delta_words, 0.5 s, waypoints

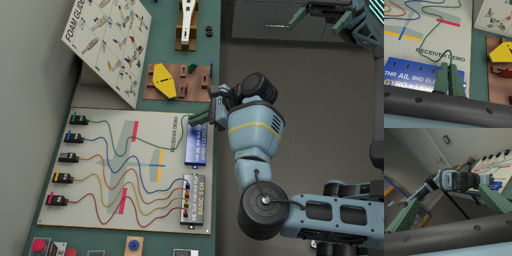R 309 655 782, -63 9 -78, -70 39 61, 110. L 12 868 648, -76 65 5, 6 0 100, 5. Camera 914, 1 81 58, 100 -1 0

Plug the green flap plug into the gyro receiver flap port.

R right 0 L down 21 near 1 tipright 2 close 5
